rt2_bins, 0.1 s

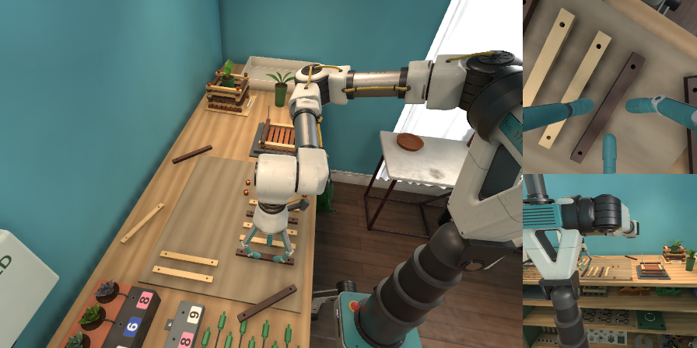R 463 31 49, 0 0 -100, 7 100 0, 39, tips 0 -26 200, 22 13 199, -22 13 199. Base. Camera 461 407 721, 5 -70 -71, -99 -10 3

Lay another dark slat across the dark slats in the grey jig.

0 129 128 123 128 128 128 198 128 128 128 128 128 128 128 128 128 128 128 128
